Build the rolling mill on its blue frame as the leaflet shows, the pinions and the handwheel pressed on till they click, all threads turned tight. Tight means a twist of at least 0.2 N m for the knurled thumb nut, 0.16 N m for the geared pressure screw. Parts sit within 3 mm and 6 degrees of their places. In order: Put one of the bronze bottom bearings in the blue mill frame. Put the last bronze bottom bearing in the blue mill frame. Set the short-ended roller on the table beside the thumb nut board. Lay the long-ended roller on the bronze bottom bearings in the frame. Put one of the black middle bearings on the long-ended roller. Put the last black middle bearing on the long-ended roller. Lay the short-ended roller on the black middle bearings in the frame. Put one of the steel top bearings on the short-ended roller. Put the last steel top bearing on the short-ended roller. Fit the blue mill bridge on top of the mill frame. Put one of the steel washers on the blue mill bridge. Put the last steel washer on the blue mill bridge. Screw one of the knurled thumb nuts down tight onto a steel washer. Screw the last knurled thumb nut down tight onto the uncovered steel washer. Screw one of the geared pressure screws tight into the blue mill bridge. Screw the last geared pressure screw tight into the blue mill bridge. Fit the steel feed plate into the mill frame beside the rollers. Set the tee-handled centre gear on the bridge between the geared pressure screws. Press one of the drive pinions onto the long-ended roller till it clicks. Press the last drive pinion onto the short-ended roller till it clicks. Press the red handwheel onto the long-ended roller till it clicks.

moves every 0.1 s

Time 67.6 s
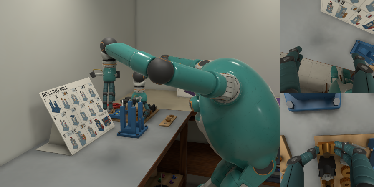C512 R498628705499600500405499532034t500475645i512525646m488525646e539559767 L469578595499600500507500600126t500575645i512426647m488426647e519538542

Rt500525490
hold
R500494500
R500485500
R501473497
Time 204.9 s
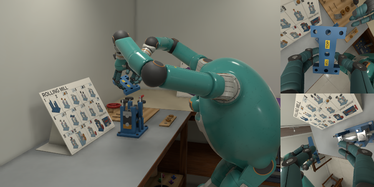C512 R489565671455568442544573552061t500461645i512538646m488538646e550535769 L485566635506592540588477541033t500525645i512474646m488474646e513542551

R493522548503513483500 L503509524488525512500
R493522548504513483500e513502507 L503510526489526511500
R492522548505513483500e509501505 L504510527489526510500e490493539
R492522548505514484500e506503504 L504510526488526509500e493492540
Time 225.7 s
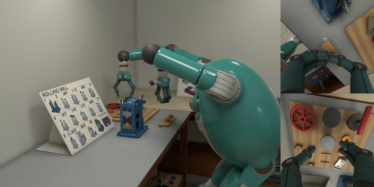C512 R475606756499600500599501485062t500460645i512539646m488539646e548543771 L528601688498600500450499586000t500509628i512495630m488494630e513530616

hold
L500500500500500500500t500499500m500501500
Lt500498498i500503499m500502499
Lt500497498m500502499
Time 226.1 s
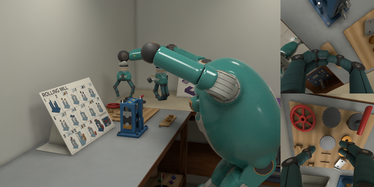C512 R475606756499600500599501485062t500460645i512539646m488539646e548543771 L527599687499600500450499586000t500507629i512497630m488496630e513529614

Lt500498499i500502499m500501499
L500500500t500508502i500491502m500492502
Lt500522504i500480503m500480503
Lt500527503i500474503m500475503
Lt500522502i500477502m500477502
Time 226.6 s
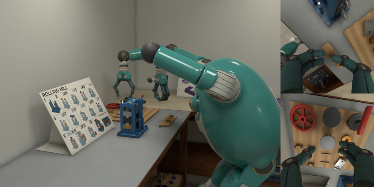C512 R475606756499600500599501485062t500460645i512539646m488539646e548543771 L527599687499600500450499586025t500523632i512482633m488481633e513529614

Lt500512500i500484500m500485500
Li500492500
Lm500496500
hold
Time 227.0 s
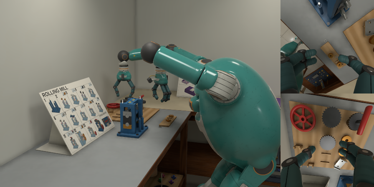C512 R475606756499600500599501485062t500460645i512539646m488539646e548543771 L527599687499600500450499586051t500535632i512467633m488467633e513529614

hold
L500502500500506500500t500493497i500505497m500506497
L499505499500513500500t500498499i500500499m500501500
L499508499500521500500t500497499i500501500m500502500
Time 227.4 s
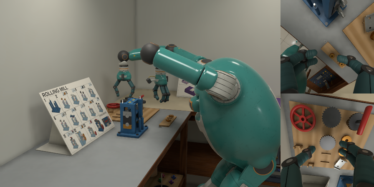C512 R475606756499600500599501485062t500460645i512539646m488539646e548543771 L526600687499600500462499592046t500532631i512469632m488469632e513530614

L499510499500527500500t500500499i500501499m500501499
L499511498500530500500t500492499i500506499m500509498
L499512498500531500500t500501501i500500499m500499500
L499512498500532500500t500496498i500505498m500504498
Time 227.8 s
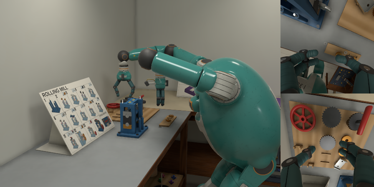C512 R475606756499600500599501485062t500460645i512539646m488539646e548543771 L526605686499600501507500600040t500529630i512471631m488472632e510536613

L499512498500533500500t500498499i500503499m500501499
L499511499500532500500i500503499m500504498
L499511499500532500500t500497499i500502499m500504499
L499511499500532500500t500499500i500503500m500503500e498509501
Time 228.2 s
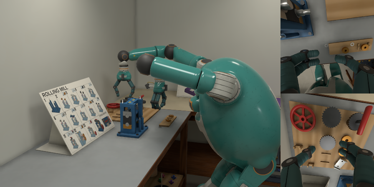C512 R475606756499600500599501485062t500460645i512539646m488539646e548543771 L525610685499600501554500584034t500526629i512474630m488475630e508542613

L499510499500532500500t500501500i500501500m500500501e498507499
L499510499500533500500t500499500i500502500m500501500
L500511499500534500500t500501500i500500501m500500501
L500512499500533500500t500498500i500501500m500502500
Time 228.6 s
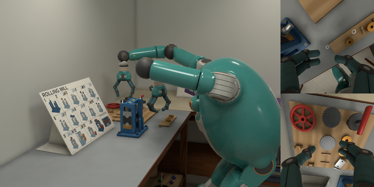C512 R475606756499600500599501485062t500460645i512539646m488539646e548543771 L525615685499600501588500548033t500526629i512476630m488476631e507546613

L499514499500532501500t500498501i500501501m500501501
L499514499500532501500t500498500i500501500m500502499
L499513499500533500500t500501500i500500501m500501500
L500513500500533500500t500500501i500501500m500500499
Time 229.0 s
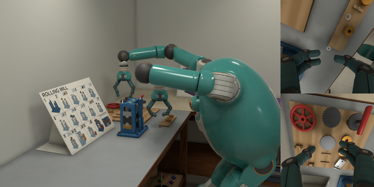C512 R475606756499600500599501485062t500460645i512539646m488539646e548543771 L525621684499600501600501500031t500525629i512476631m488478630e506551613

L500513500500532500500t500500501m500499500
L500512500500530500500t500499500
L499511500500527500500
L500508500500520500500
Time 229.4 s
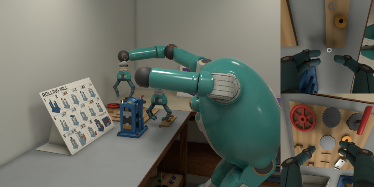C512 R475606756499600500599501485062t500460645i512539646m488539646e548543771 L525626684499600501591501458030t500524629i512477631m488477630e506555613

L500505500500513500500
L500502500500507500500
Le500497500
hold
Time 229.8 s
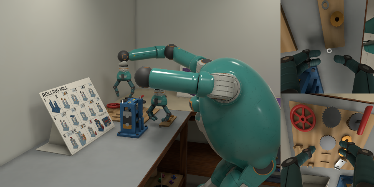C512 R475606756499600500599501485062t500460645i512539646m488539646e548543771 L525627685499600501587501450030t500524629i512477631m488477630e506556613

hold
L500508499
L499517499499500499500
L499519500
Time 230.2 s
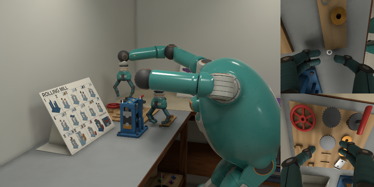C512 R475606756499600500599501485062t500460645i512539646m488539646e548544771 L524632684500600500587500450030t500524629i512477631m488477630e506558613

L500514500
L500508499
hold
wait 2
L500501500
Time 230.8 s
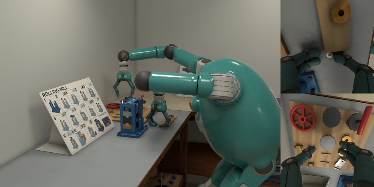C512 R475606756499600500599501485062t500460645i512539646m488539646e548544771 L524635684500600500587500450030t500524629i512477631m488477630e506560613

L500503500
L500505501
L500506501
L500500500
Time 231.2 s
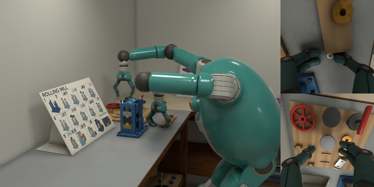C512 R475606756499600500599501485062t500460645i512539646m488539646e548543771 L524636684499600500587500450029t500524629i512478630m488477630e506561614

Li500499501
Lm500500501
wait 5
L500501500t500498500i500502500m500502500
Li500501500m500501500
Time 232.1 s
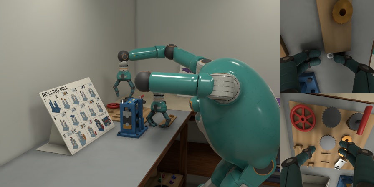C512 R475606756499600500599501485062t500460645i512539646m488539646e548544771 L524636684500600500587500450028t500523629i512478630m488478630e506561614

L499501501t500497499i500502499m500502499
L498501502t500497499i500502499m500502499
L497501502t500498500
Lt500499500
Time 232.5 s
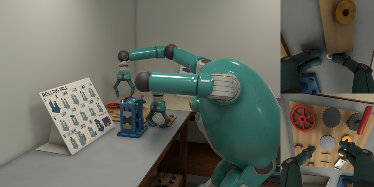C512 R475606756499600500599501485062t500460645i512539646m488539646e548544771 L523636685500600500587500450023t500520629i512480629m488480629e506561614

Lt500499499i500501500m500501500
Lm500502500
Li500502500
L500501500t500499500
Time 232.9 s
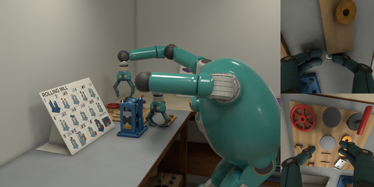C512 R475606756499600500599501485062t500460645i512539646m488539646e548544771 L523636685500600500587500450021t500519628i512481629m488481629e506561614

hold
L500500500t500498500m500501500
Li500501500
hold
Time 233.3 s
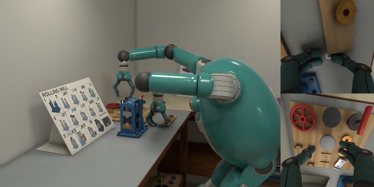C512 R475606756499600500599501485062t500460645i512539646m488539646e548544771 L523636685500600500587500450018t500518628i512482629m488482629e506561614

Li500501500m500501500
Lt500499500i500501500
hold
Li500501500m500501500
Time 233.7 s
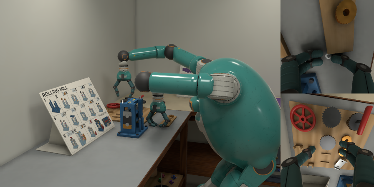C512 R475606756499600500599501485062t500460645i512539646m488539646e548544771 L523636685500600500587500450017t500517628i512483629m488483629e506561614

Lt500497502i500503502m500503502
hold
Lt500497501i500503501m500503501
Lt500496500i500504500m500504500
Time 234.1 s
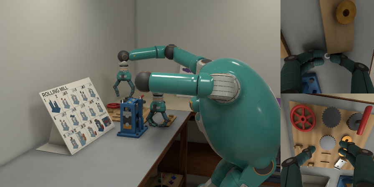C512 R475606756499600500599501485062t500460645i512539646m488539646e548544771 L523636685500600500587500450011t500514629i512486630m488486630e506561614

Li500505500m500505500
Lt500497500
Lt500497500i500504500m500504500
Lt500501500i500500501m500500501
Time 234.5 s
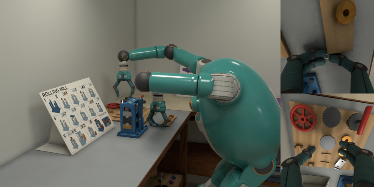C512 R475606756499600500599501485062t500460645i512539646m488539646e548544771 L523636685500600500587500450005t500512630i512489631m488489631e506561614

Lt500499499i500501499m500501499
Lt500498498i500502499m500502499
Li500503499m500503499
hold
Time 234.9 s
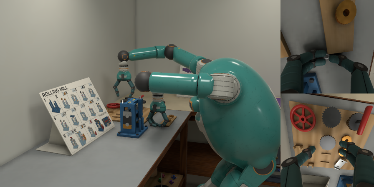C512 R475606756499600500599501485062t500460645i512539646m488539646e548544771 L523636685500600500587500450005t500512629i512490630m488489630e506561614

hold
L500496500
L500492500t500497498
L500490500
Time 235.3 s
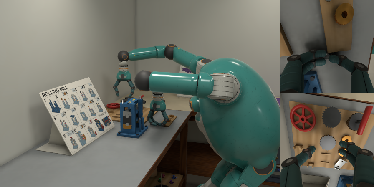C512 R475606756499600500599501485062t500460645i512539646m488539646e548544771 L523633685500600500587500450005t500512629i512490631m488490631e506560614

L500488500
L500480500
L500471500
L499460500
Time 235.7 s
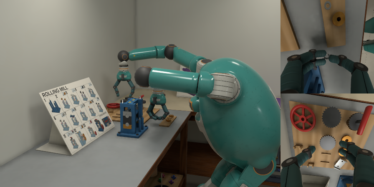C512 R475606756499600500599501485062t500460645i512539646m488539646e548544771 L523625685500600500587500450005t500512629i512490631m488490631e506555613

L499451500
L498448499
L495448497
L490449493
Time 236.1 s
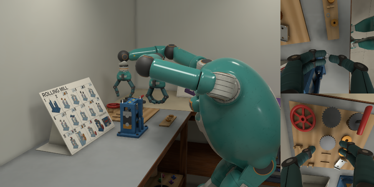C512 R475606756499600500599501485062t500460645i512539646m488539646e548544771 L522600684500600500587500450005t500512629i512490631m488490631e507543611

L484452489
L475458484500500500500
L469466479e500483477
L463475474
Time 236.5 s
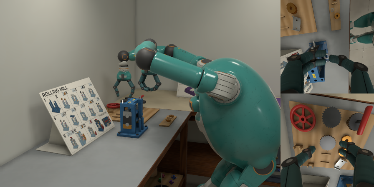C512 R475606756499600500599501485062t500460645i512539646m488539646e548544771 L510583676500600500587500450005t500512629i512490631m488490631e508535603

L460482472500500500500
L457489470
L457494470
L457496470
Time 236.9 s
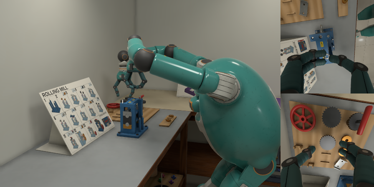C512 R475606756499600500599501485062t500460645i512539646m488539646e548544771 L492578662500600501587500450005t500512629i512490631m488490631e506535591

L458498470
L464510475
L472522481
L484523489
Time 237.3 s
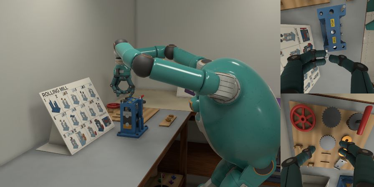C512 R475606756499600500599501485062t500460645i512539646m488539646e548544771 L478584652500600500587500450005t500512629i512490631m488490631e505539584

L494518496
L499511499
hold
hold
hold
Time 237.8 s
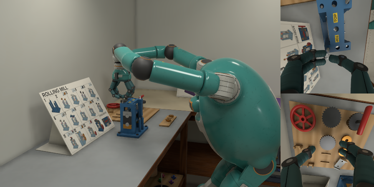C512 R475606756499600500599501485062t500460645i512539646m488539646e548544771 L477587651500600500587500450005t500512629i512490631m488490631e504542582

L502500501501500500500
L503501502
L504502502
L504503503
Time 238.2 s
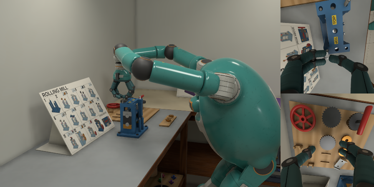C512 R475606756499600500599501485062t500460645i512539646m488539646e548544771 L478588652500600501587501450005t500512629i512490631m488490631e504542582

L504503502
L503503501501500500500
L501502501
L500502500
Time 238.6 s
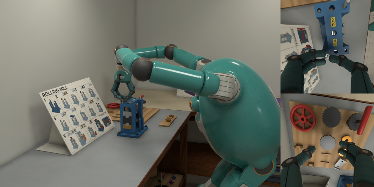C512 R475606756499600500599501485062t500460645i512539646m488539646e548544771 L479589653500600502587501450005t500512629i512490631m488490631e504542582

L500503500t500498499i500503498m500503498
L500504500e500498501
L500506500
L500506500i500501500m500501500
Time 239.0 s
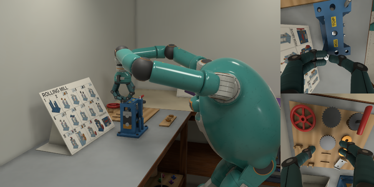C512 R475606756499600500599501485062t500460645i512539646m488539646e548543771 L479591653499600502587501450003t500511629i512492629m488491630e504542582

R500500500 L500499500t500498499
hold
hold
Lt500498499
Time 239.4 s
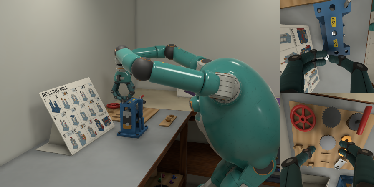C512 R475606756499600500599501485062t500460645i512539646m488539646e548543771 L479590653500600502587501450003t500511629i512492630m488490630e504542582

hold
Lm500502499
hold
L500502500
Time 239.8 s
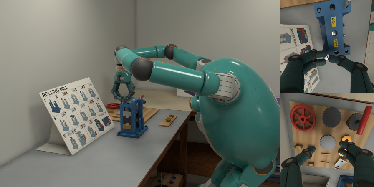C512 R475606756499600500599501485062t500460645i512539646m488539646e548543771 L479590653500600502587501450003t500511629i512492630m488490630e504542582

L500504500i500501500
L500505500t500498499
L500505500
L500505500
